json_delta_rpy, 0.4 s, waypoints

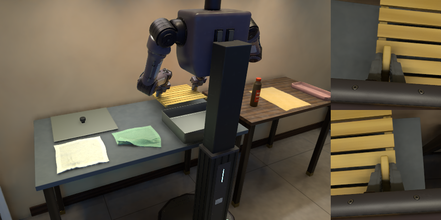R 580 -282 932, 50 1 -87, 2 -100 0, 12. L 572 16 933, 50 2 -87, 3 -100 0, 12. Base. Camera -914 697 1630, 80 -40 -45, -44 -90 2

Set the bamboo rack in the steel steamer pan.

{"right": {"position": {"x": -98.6, "y": 7.1, "z": 27.9}, "rotation": {"roll": 0.1, "pitch": -0.1, "yaw": -0.6}, "grip": 0.01}, "left": {"position": {"x": -95.6, "y": 8.3, "z": 27.1}, "rotation": {"roll": 0.0, "pitch": 0.0, "yaw": -0.5}, "grip": 0.00}, "base": {"forward": -0.2, "left": 0.0, "turn_left": 0.0}}
